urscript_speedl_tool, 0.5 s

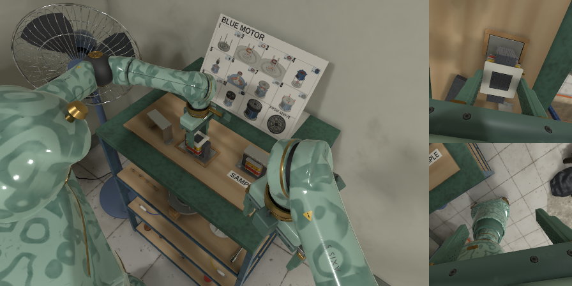R 126 529 223, 0 100 0, 57 0 -82, 110. L -15 748 631, -1 100 0, -62 0 -78, 55. Camera 823, 4 77 63, 100 -5 0

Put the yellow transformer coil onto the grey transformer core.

speedl(in_tool([0.000, 0.000, 0.000, 0.00, 0.00, 0.00]), a=5) # right
rq_move(0) # right
speedl(in_tool([0.000, -0.002, 0.003, 0.00, 0.01, 0.00]), a=5) # left
rq_move(92) # left
